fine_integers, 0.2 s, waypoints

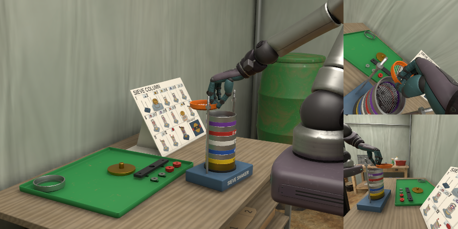R 442 -210 268, 23 2 -97, 96 13 23, 0, tips 15 38 124, 20 54 126, 4 51 124, -13 52 122, -27 50 109. Base. Camera -113 1058 551, 48 -84 -23, -87 -50 0
44190,-20957,26771,19581,22357,2530,0,1539,3775,12370,2048,5433,12565,389,5103,12380,-1251,5180,12192,-2717,4962,10879,0,0,0

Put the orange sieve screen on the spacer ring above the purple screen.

42944,-21082,26957,19423,22474,2676,45,1527,4700,12070,2016,4731,12306,394,5044,12349,-1269,4920,12162,-2711,5015,10881,-6,4,-1
